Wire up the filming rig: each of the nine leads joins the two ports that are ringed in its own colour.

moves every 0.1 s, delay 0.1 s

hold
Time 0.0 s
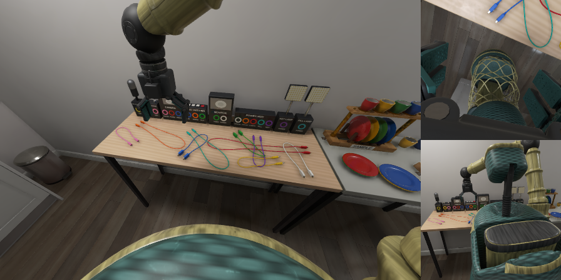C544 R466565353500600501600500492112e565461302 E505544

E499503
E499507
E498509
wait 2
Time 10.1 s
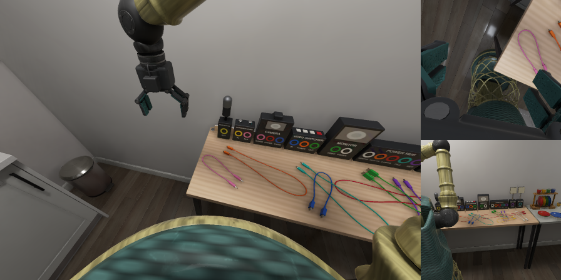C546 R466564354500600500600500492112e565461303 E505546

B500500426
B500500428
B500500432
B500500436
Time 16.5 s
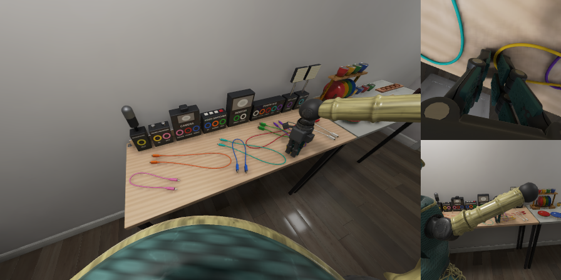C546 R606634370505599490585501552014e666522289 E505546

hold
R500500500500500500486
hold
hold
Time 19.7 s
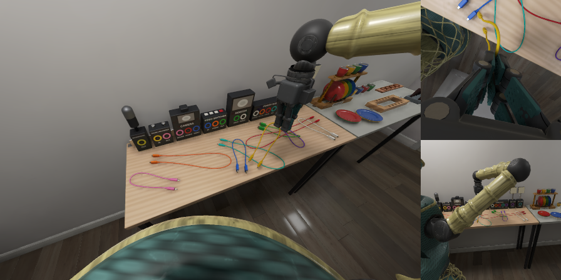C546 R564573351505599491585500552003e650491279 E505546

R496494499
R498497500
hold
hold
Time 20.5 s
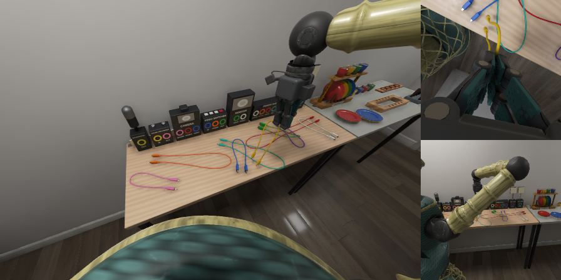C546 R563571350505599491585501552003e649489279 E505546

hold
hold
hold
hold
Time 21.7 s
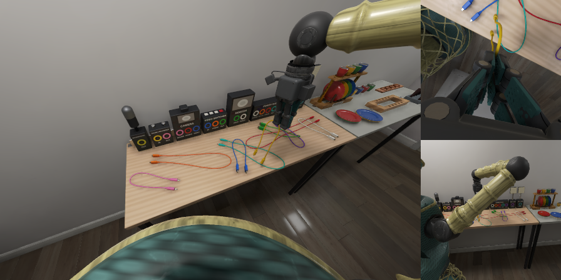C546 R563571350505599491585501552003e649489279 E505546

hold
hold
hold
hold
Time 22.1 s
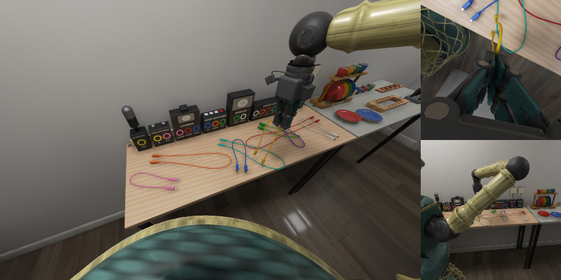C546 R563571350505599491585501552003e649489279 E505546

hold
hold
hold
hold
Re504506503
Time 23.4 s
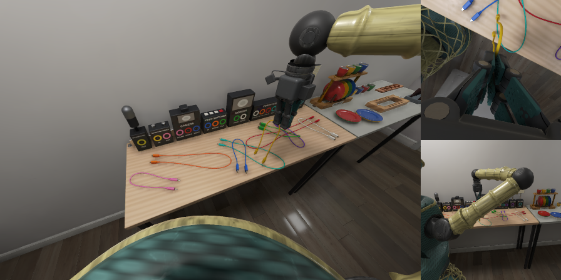C546 R562571350505599491585500552003e657504286 E505546

R500500500e508520510
Re507520510
Re506520510
Re506520510
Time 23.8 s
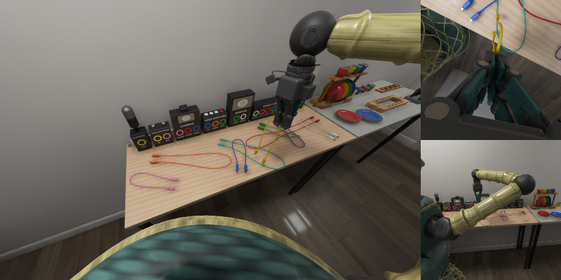C546 R563571350505599491585500552003e660513290 E505546

R498499500e504516509
R496498499e500507506
R491497497
R483493494
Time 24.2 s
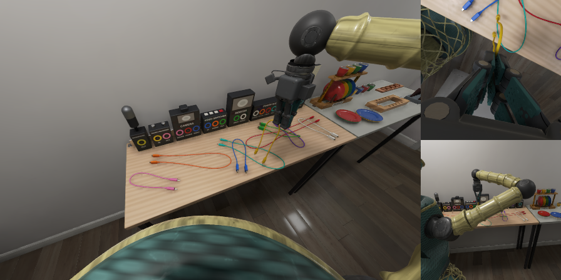C546 R562570350505599491585501552003e662519294 E505546

R475490492
R467488490e481482515
R460487489e476480519
R455489487e471477520
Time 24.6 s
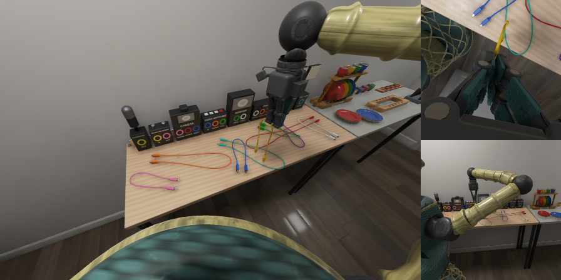C546 R552567347505599491585500552003e656513298 E505546

R452492486e469476520
R450497485e466477522
R449502485e464479523
R450507485e462482523
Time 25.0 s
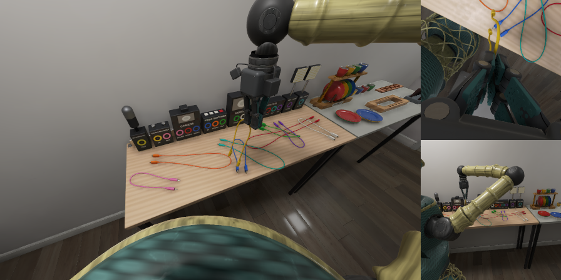C546 R531563341506599491585500552003e642502307 E505546

R451510485e461484523
R451513484e458486523
R451515484e457487522
R451517482e455488522
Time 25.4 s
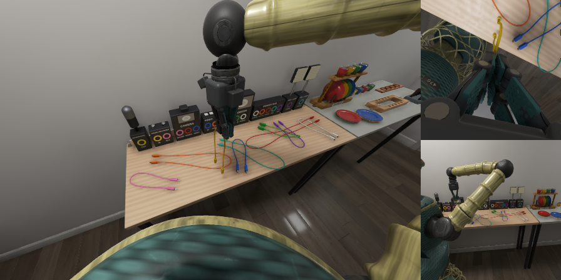C546 R510567334506599491585500552003e624494317 E505546

R453518482e454490521
R454520481e453492519
R455521481e452494518
R456522482e452495517
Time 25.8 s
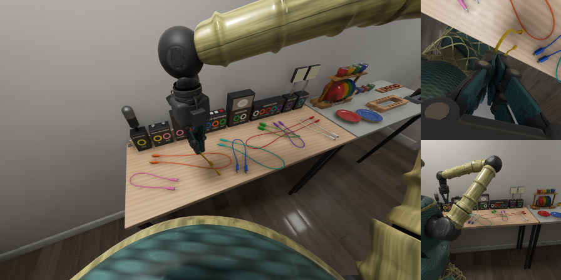C546 R489575326506599491585500552003e603489326 E505546

R457524482e451497515
R459527482e450500514
R461530482e451502513
R463534483e450505513
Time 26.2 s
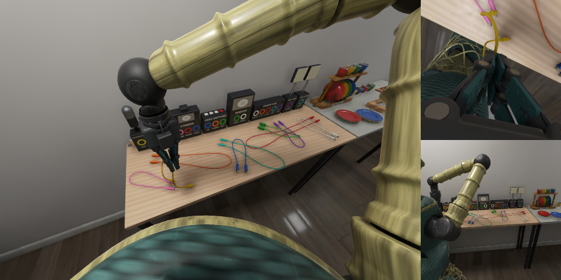C546 R471586318506599491585500552003e580488333 E505546

R465537484e450508512
R468539485e452510511
R471542486e453512510
R475544489e456514509
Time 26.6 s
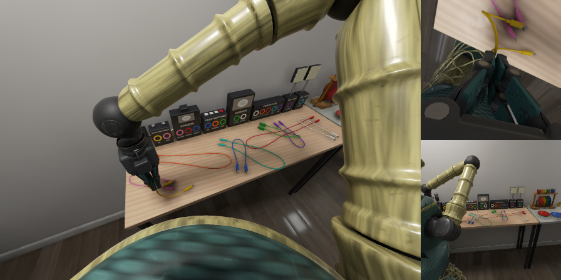C546 R456602310506599491585500552003e557491338 E505546

R479545490e459516508
R484543491e467524513
R487540493e472525513
R490533495e476518507
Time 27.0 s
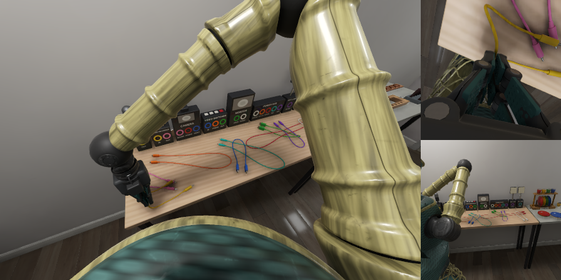C545 R446621305506599491585500552003e539499343 E505546

R493526496
R495516497
R498509498
R499504500
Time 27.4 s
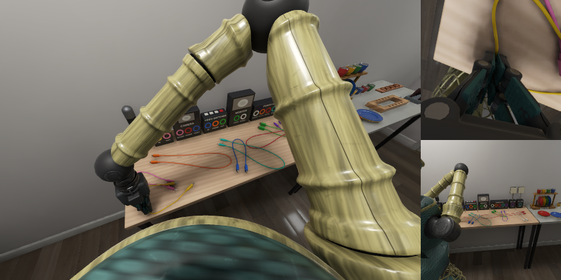C546 R443633303505599491585500552003e531504344 E505546

R500501500
hold
hold
hold
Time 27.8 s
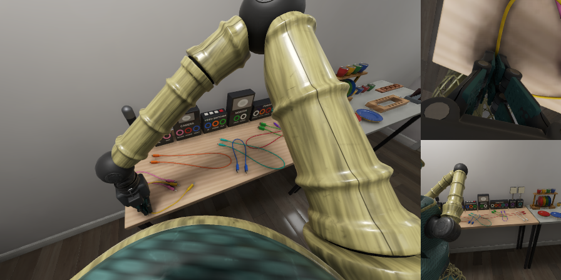C546 R443634303505599491585500552003e530505344 E505546

R500500500500500500510
hold
hold
hold
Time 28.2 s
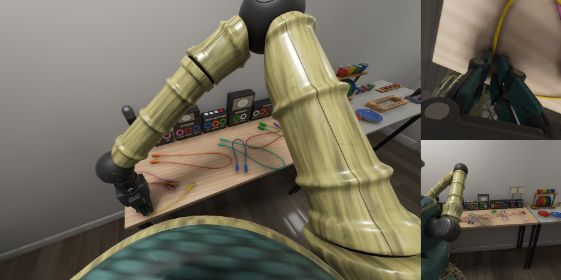C546 R443634303505599491585500552014e530505344 E505546

R500499500
R500497500
R500494500
R500491500
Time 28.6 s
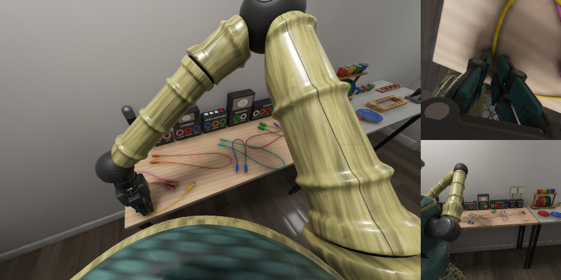C546 R443633303505599491585500552013e530504344 E505546

R500488500500500500508
R500488501e507498501
R499489501500500500540
R499491501
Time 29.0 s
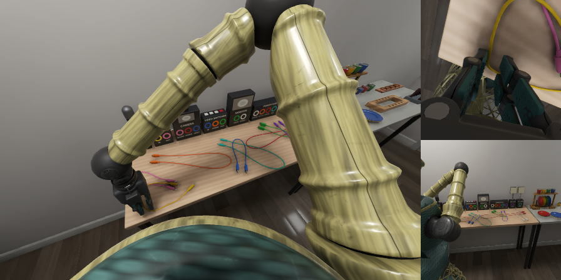C546 R443629304505599491585500552021e532503344 E505546

R499494501
R499497501
hold
hold
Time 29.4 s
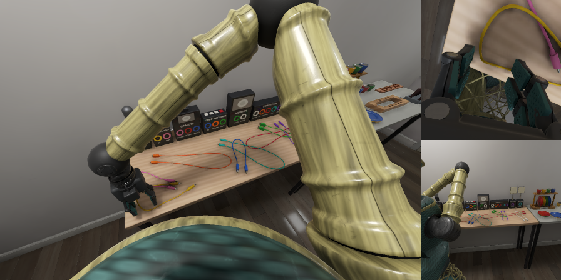C546 R442626304505599491585501552056e534502344 E505546

hold
hold
R500499500
R501498501
R503496501
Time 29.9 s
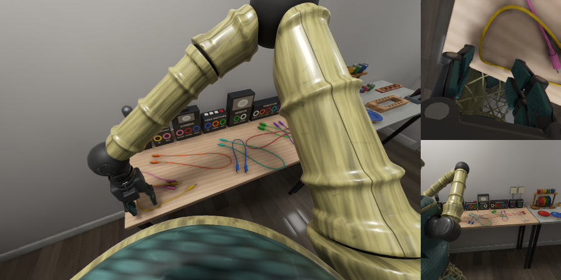C546 R442626304505599491585501552056e534502343 E505546

R508496503
R513495505500500500494
R521495508e525499503
R530496512500500500489
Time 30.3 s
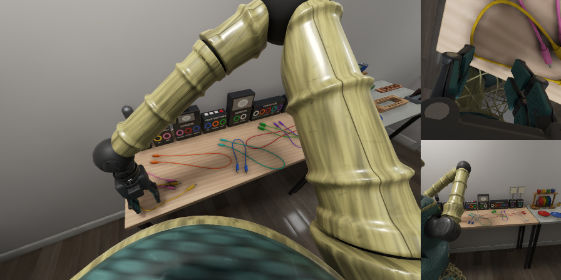C546 R447624306505599491585501552052e538500343 E505546

R540498516
R548498519500500500495e551498501
R555499522e561501501
R560500525e566502497
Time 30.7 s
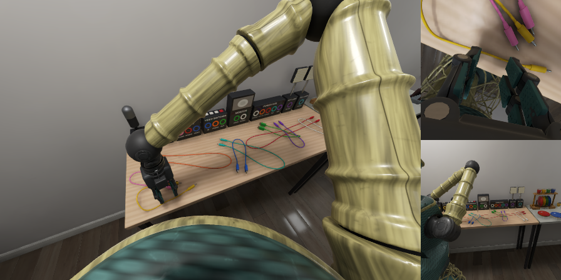C545 R465623313504599491585501552040e557499344 E505546

R562500526500499499500e568503492
R563500525500497499500e569505488
R565500526500495499500e571507484
R565500526500493499500e570510480
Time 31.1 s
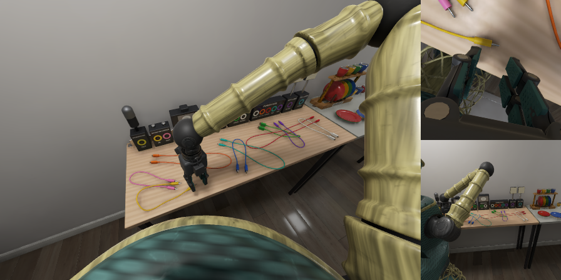C546 R493623325504599491584502555040e588501341 E505546

R565500527501490499500e570513476
R565499527501487499500e567515472
R565499527501484499500e564516468
R565500528501482499500e562518465
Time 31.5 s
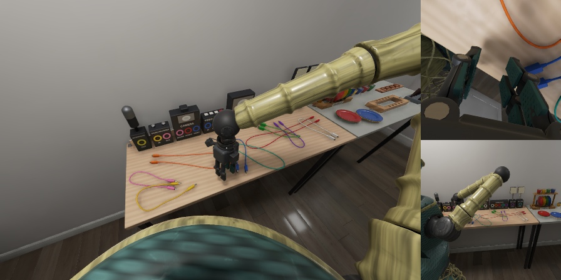C546 R521623336506599492573502568040e619507331 E505546

R565500528501481498500e556520464
R566500529500480498500e553520462
R565499529500480499500e548521461
R565499529501481499500e543521460
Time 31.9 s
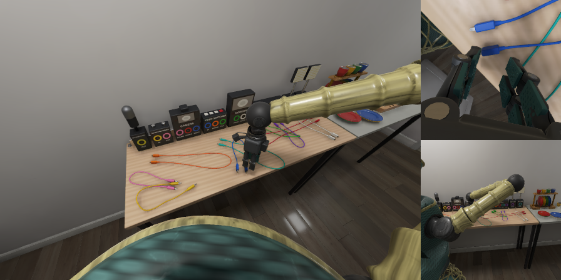C546 R550623348508599494551502586040e646517315 E505546

R565500528501480499500e537521461
R565499529501480499500e534522462
R566499530501480498500e530521464
R564499529501480498500e524520468
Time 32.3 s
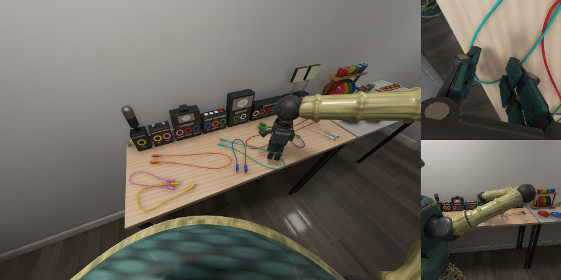C546 R578623361509600497524501597040e664527297 E505546

R564500529501480499500e521520470
R562499529501481499500e517518475
R557500526501483499500e513515480
R552501524501484499500e510513484
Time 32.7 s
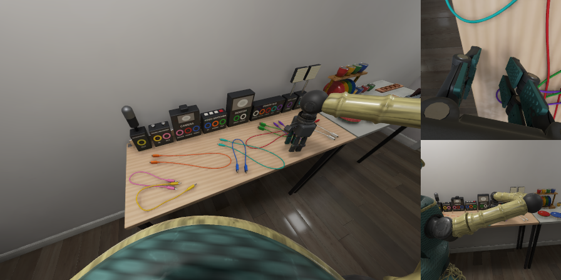C546 R605623372509600500495501600040e673536284 E505546

R543501520501487499500e507511489
R534501516501490498500
R524501512501493498500
R515500508501496499500
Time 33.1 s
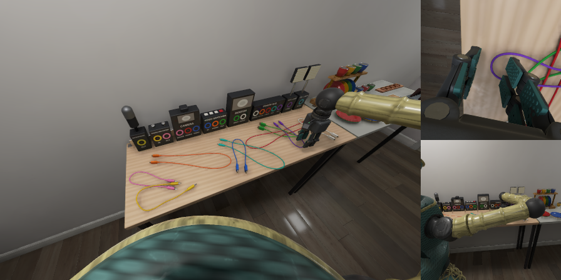C546 R623624380510600502477500597040e677541278 E505546

R508499505500498500500
R504500502500499500500
R501500501
hold
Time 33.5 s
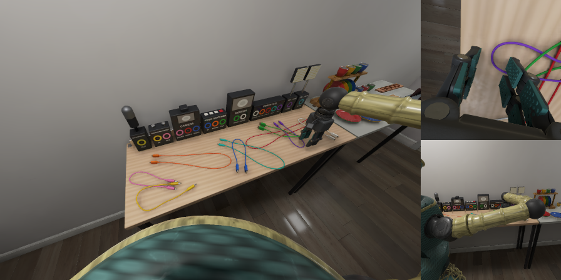C546 R627625382510600502474500597040e677542277 E505546

hold
hold
hold
R499499500
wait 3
R500502500500500500474
R500506500
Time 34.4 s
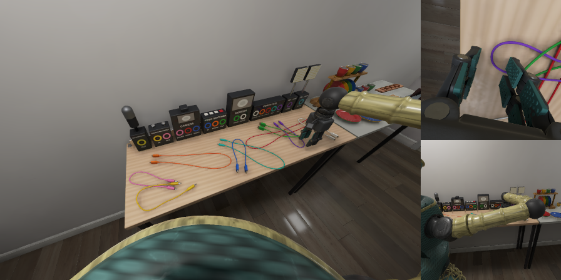C546 R626625382510599502474500597040e677541277 E505546

R500511500
R501514500
R501515500
R501515500
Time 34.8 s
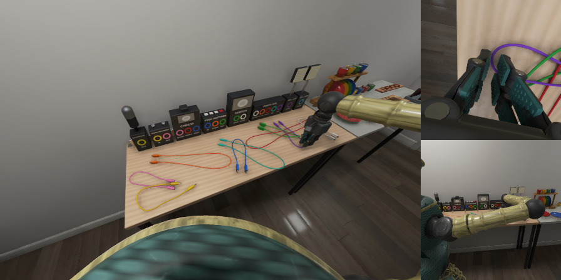C546 R627630382510600502474500597014e677542278 E505546

R501511500
R500508500
hold
hold
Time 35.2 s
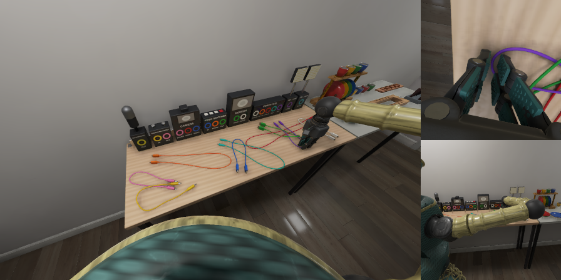C546 R627635382510599502474500597014e677543279 E505546

R500500499500500500486
hold
hold
R499499500
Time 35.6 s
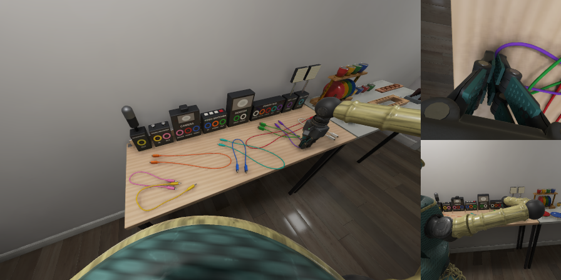C546 R628635382510600502474500597003e677544279 E505546

hold
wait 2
R500498498
R500495496e502504496
R502491493
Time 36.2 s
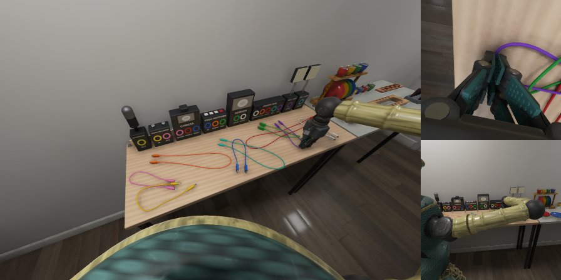C546 R628634381510600502474500597003e677544279 E505546

R503487490
R504481486
R505477483
R507474480
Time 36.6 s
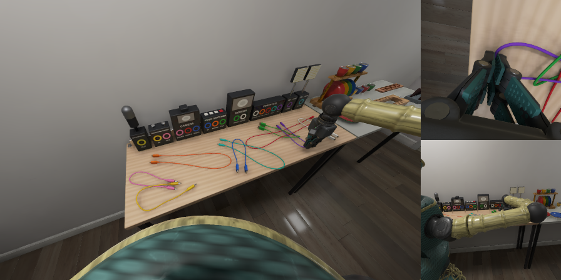C546 R629628376510599503474500597003e680545273 E505546

R508472479
R508471479
R509470478
R510469478
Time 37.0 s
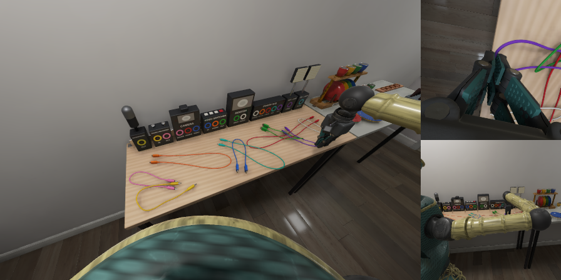C546 R633615367509600503474499597003e683548261 E505546

R512468479
R513467482499501499500
R513467484499502499500
R513468488499506500500
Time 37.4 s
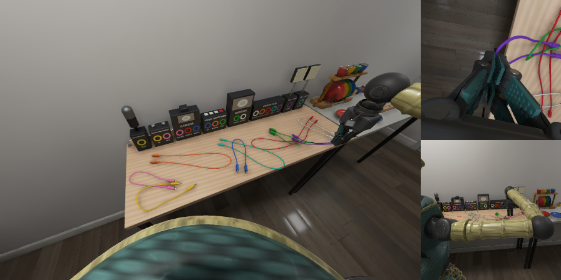C546 R639601359510599503475500597003e686553250 E505546

R513468492499511500500e501503495
R514468499499516500500
R513470505499520499500
R512470511499525499500
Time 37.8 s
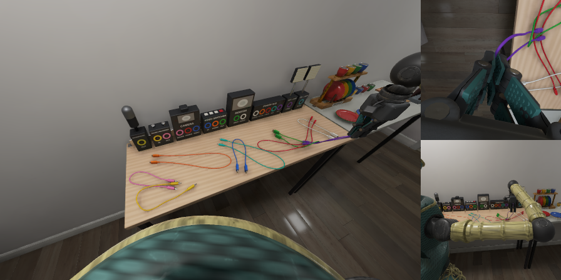C546 R645588356509600500494500600003e686554247 E505546

R511472516500529500500
R511475521500530500500
R511478525500531499500
R509481529500531499500
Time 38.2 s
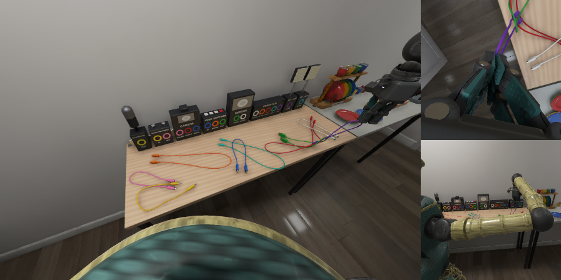C546 R650576364508600495537501593003e683544254 E505546

R508483531500531499500
R507486531500531499500e488479527
R507489532501530499500e488483527
R506493530501528500500
